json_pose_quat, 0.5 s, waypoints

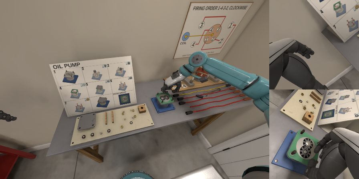R 483 -324 83, -2 -16 -99, 26 95 -16, 9, tips 17 32 106, 17 69 110, 7 43 74. L 398 409 151, 0 0 -100, -100 0 0, 96, tips 15 12 123, 21 -106 124, 4 -106 125. Base. Head -14 44. Camera 169 -20 481, 69 -18 -70, -25 -97 0
{"right": {"position": [0.483, -0.324, 0.083], "rotation": [0.001, -0.134, -0.988, 0.080], "gripper": 0.009, "thumb": [0.017, 0.032, 0.106], "index": [0.017, 0.069, 0.110], "middle": [0.007, 0.043, 0.074]}, "left": {"position": [0.398, 0.409, 0.151], "rotation": [0.000, 0.707, -0.707, 0.001], "gripper": 0.096, "thumb": [0.015, 0.012, 0.123], "index": [0.021, -0.106, 0.124], "middle": [0.004, -0.106, 0.125]}, "base": [0.000, 0.000, 0.000], "head": [-0.249, 0.775]}

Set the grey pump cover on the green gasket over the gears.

{"right": {"position": [0.484, -0.324, 0.098], "rotation": [0.000, -0.134, -0.991, 0.002], "gripper": 0.007, "thumb": [0.017, 0.031, 0.107], "index": [0.018, 0.063, 0.110], "middle": [0.006, 0.043, 0.075]}, "left": {"position": [0.398, 0.410, 0.151]}}
